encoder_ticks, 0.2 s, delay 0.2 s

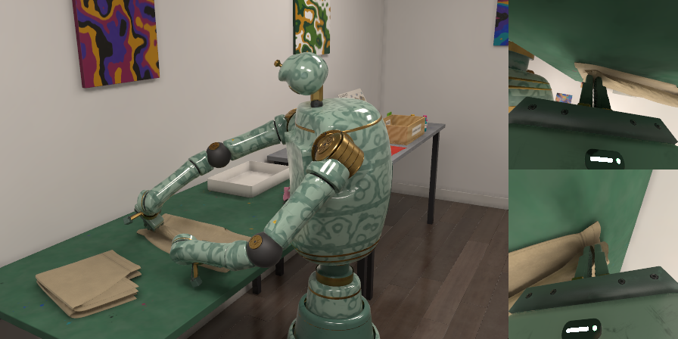R joints 80 10 -113 34 85 -95 27, 632 -334 43, 14 -71 -69, 63 -48 62, 7. L joints 49 18 -65 71 -104 94 -122, 378 -9 27, -53 -66 -54, 78 -62 0, 4. Torso joints 341. Base. Camera 443 1526 764, -11 -96 -27, -99 13 -3
2953,2157,766,2431,3017,962,2351,7,2610,2258,1306,2856,870,3122,660,4,341,0,0,2048

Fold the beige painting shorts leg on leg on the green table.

2940,2137,765,2387,3015,962,2337,8,2598,2238,1301,2852,860,3098,684,0,341,0,0,2048
